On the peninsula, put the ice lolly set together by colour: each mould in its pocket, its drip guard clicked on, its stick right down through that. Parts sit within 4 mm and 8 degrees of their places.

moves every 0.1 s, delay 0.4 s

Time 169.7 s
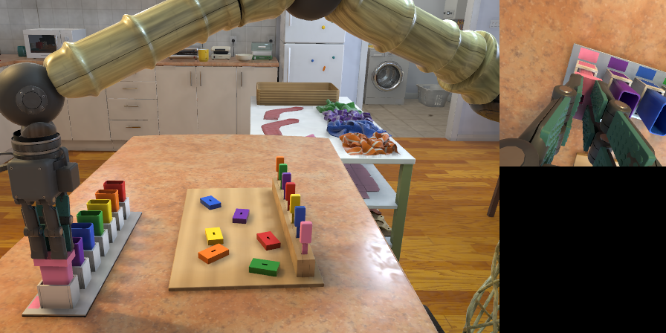C519 R423582399499600499501501600013e524487451

R518476516500491501500
R527489526500486500500
R530502532500483500500
R530509532500482500500
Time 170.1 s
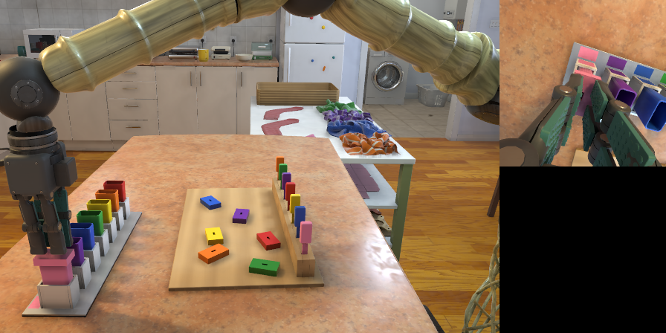C519 R423579399501600500499500600013e525485453

R532510531500483499500e508478540
R533509531500483499500
R532509532500482499500
R531510532501482499500
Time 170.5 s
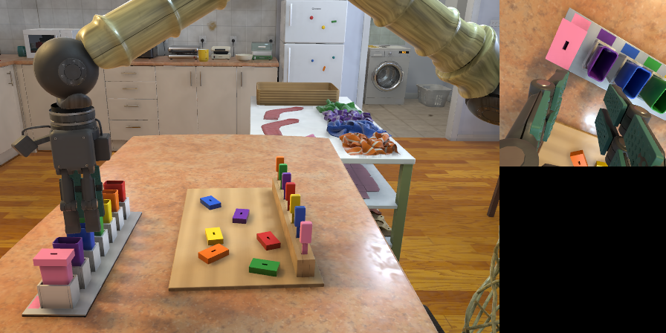C519 R434576411499600499478500597043e529470465

R531510531501483500500
R532510530500483500500e510490538
R532510532500483499500
R531510532500483499500
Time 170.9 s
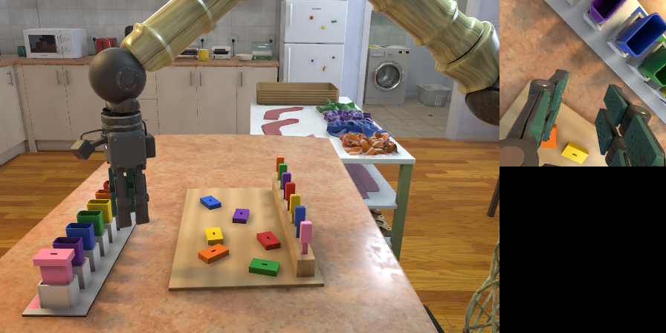C519 R448580425500600499452501588043e533461482

R531510531501483499500
R532510531501482500500e511496535
R532509531500482500500e511498537
R532509532500483499500e512498536
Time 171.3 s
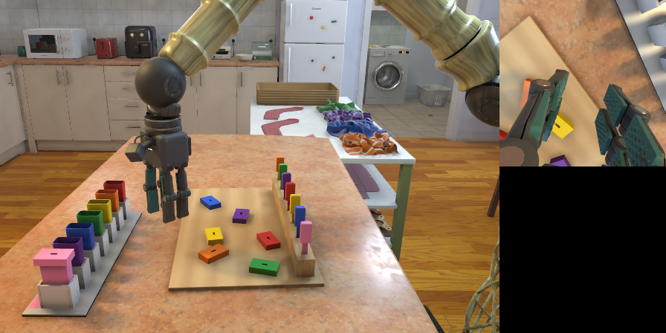C519 R462585439499600499431500572043e538456498

R531510532501483499500e512499534
R531511530501483500500e513500533
R530510530501483500500
R529509529501484499500
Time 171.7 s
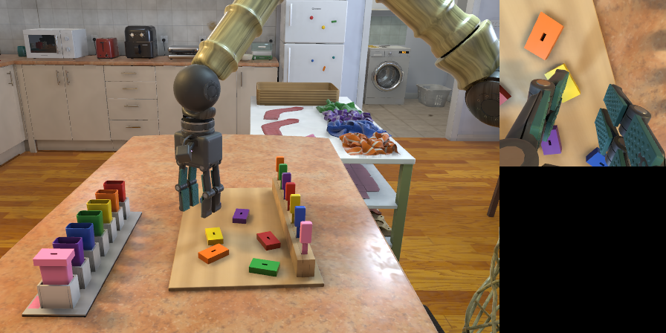C519 R476589453499600499414500550043e543454514

R523507522500488499500
R517505515500492499500
R509502508501495500500
hold
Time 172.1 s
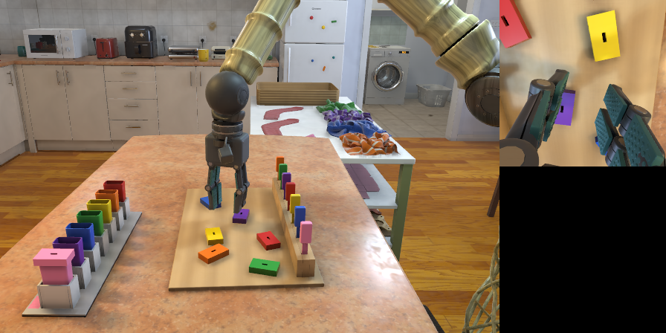C519 R489594468499600500403499526043e549453529

R500500500
hold
hold
hold
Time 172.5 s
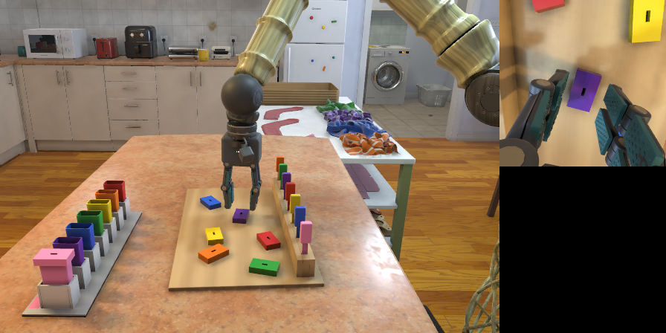C519 R495596473499600500401500515043e553453536

R500507499
R500515499e490509498
R499518499e490510498
R499515500
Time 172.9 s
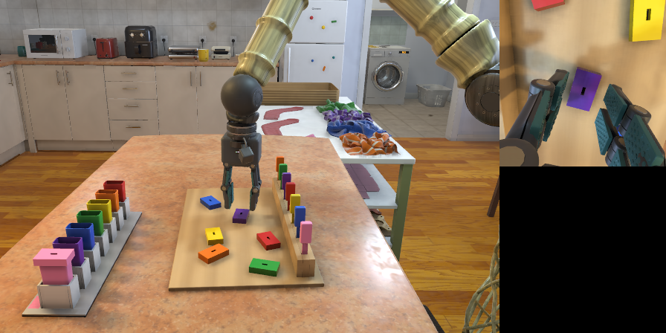C519 R494596474500600500401500515043e553453536

R501508500
hold
hold
R500500500500500500460
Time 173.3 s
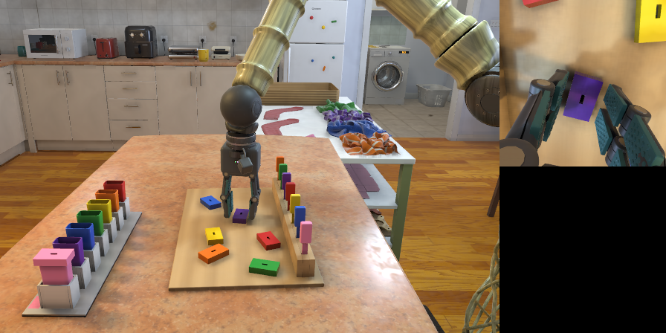C519 R494602473500600500401500515043e549456535

R500500500500500500460
R500500499500500500460
R501499499
hold
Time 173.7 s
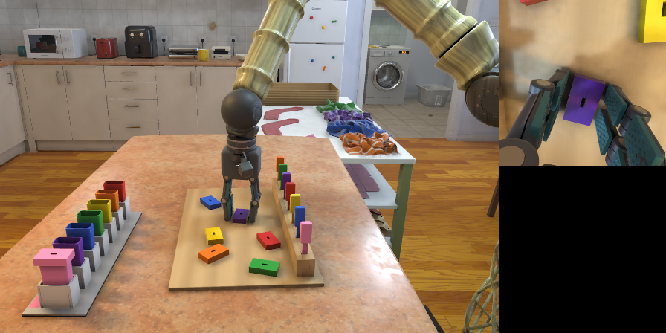C519 R494603473500600500401500515043e548456534

hold
hold
hold
hold
R497487497500502500500
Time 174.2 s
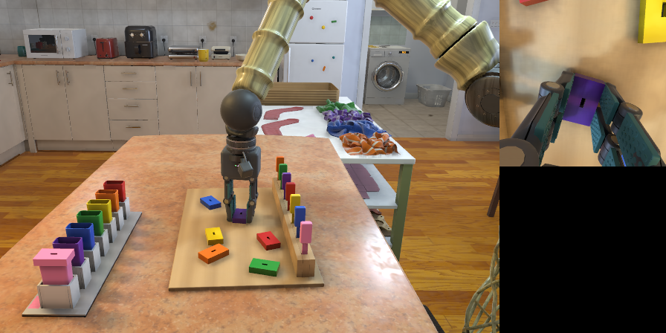C519 R494604473500600500401500515030e548457534

R491476493500505500500
R481476484500510500500
R471482476500515500500e490499480
R465486473500517500500e486502474
R464488473500518500500e486502471
R465487473500519501500e486502470
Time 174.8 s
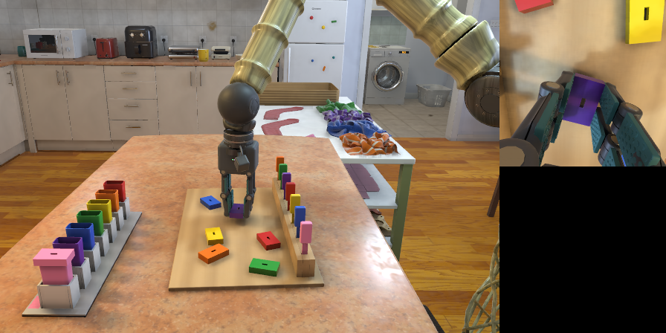C519 R492598472500600500402500519030e550455534

R466486472500518501500e487502469
R466487472499518501500
R465488473500518501500
R465487474500518501500
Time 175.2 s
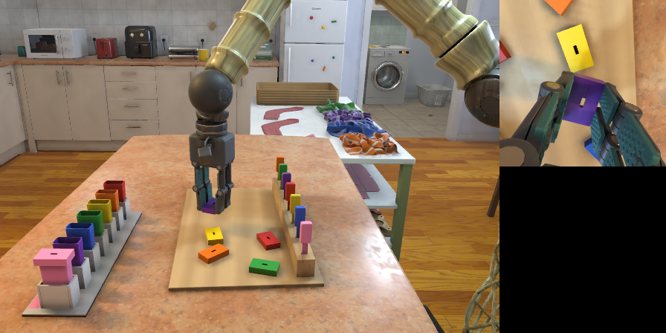C519 R478592461501600500410500543030e545455523

R466487473500518501500
R465486473500518501500e488510469
R465487472499518501500
R465488473499518501500
